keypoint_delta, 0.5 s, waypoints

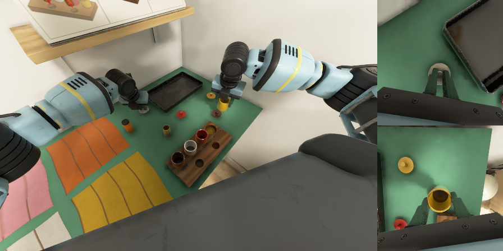R 154 387 404, 10 97 20, 89 0 -46, 47. L -227 455 437, 1 94 35, 100 0 -1, 13. Base. Head -19 54. Camera 481, 0 81 58, 100 0 0

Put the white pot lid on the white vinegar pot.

R457501412492500490490500517 L500500500495500500504500500 B500500500 E500499
